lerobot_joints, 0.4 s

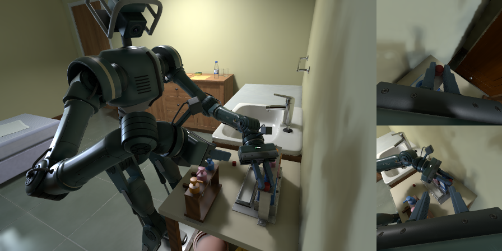R joints 26 51 -5 104 -84 75 -38, 499 -258 285, 42 73 -53, 87 -50 0, 43. L joints 48 -3 -48 60 -124 40 -29, 606 -151 134, 43 -75 -50, -87 -50 -1, 17. Torso joints 446. Base. Camera 642 -640 546, -45 79 -42, 88 46 -8
{"right_j1.pos": 25.8, "right_j2.pos": 51.4, "right_j3.pos": -4.9, "right_j4.pos": 104.5, "right_j5.pos": -84.3, "right_j6.pos": 74.6, "right_j7.pos": -38.2, "right_grip.pos": 39, "left_j1.pos": 47.6, "left_j2.pos": -3.0, "left_j3.pos": -48.0, "left_j4.pos": 59.7, "left_j5.pos": -123.9, "left_j6.pos": 40.3, "left_j7.pos": -28.5, "left_grip.pos": 15, "t1.pos": 445.7, "forward.pos": 0.0, "left.pos": 0.0, "turn_left.pos": 0.0}

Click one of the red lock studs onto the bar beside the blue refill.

{"right_j1.pos": 25.8, "right_j2.pos": 51.5, "right_j3.pos": -4.9, "right_j4.pos": 104.7, "right_j5.pos": -84.3, "right_j6.pos": 74.5, "right_j7.pos": -38.1, "right_grip.pos": 39, "left_j1.pos": 48.1, "left_j2.pos": -2.8, "left_j3.pos": -48.3, "left_j4.pos": 60.6, "left_j5.pos": -124.9, "left_j6.pos": 41.9, "left_j7.pos": -26.6, "left_grip.pos": 9, "t1.pos": 446.2, "forward.pos": -0.2, "left.pos": 0.2, "turn_left.pos": 0.0}
